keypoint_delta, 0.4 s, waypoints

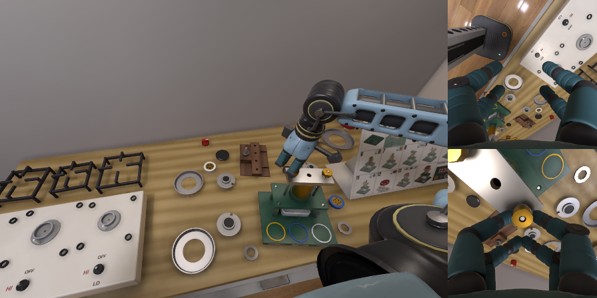R 184 435 351, -6 100 6, -68 0 -73, 19, tips 19 -17 130, 19 18 130, -19 5 126, -19 -6 126. L -331 244 24, 0 100 0, -74 0 67, 49, tips 19 33 131, 19 -33 131, -19 -33 131, -19 33 131. Base. Head -29 46. Camera 668, 0 72 70, 100 0 0

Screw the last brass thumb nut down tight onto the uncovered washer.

R507500502518500473521499539t500501499i500497499m500499499r500501499 L500500500496500502503500496t500500500i500500500m500500500r500500500 B500500500 E501500
